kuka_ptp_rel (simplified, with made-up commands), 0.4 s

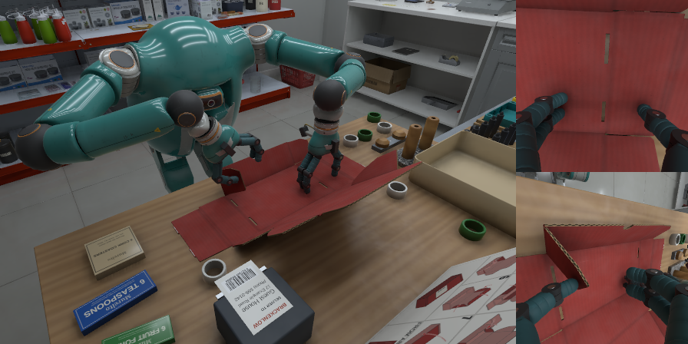R joints 84 67 -43 115 100 -72 -27, 468 -77 886, 0 56 -83, -2 83 56, 58, tips 0 -38 137, 12 37 139, -12 37 138. L joints 100 50 -61 93 83 -95 -26, 546 110 818, 2 -1 -100, 0 100 -1, 93, tips 0 55 145, 12 -52 146, -12 -57 147. Torso joints 367. Base. Camera 1023 -424 1335, -67 47 -58, 58 82 -2

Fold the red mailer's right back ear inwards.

R: PTP_REL {A1 -4.20, A2 5.03, A3 4.68, A4 -4.62, A5 5.37, A6 -1.34, A7 -13.04}
R: GRIP(58.6)
L: PTP_REL {A1 -0.01, A2 -0.04, A3 -0.02, A4 -0.17, A5 0.00, A6 0.04, A7 -0.14}
L: GRIP(92.6)
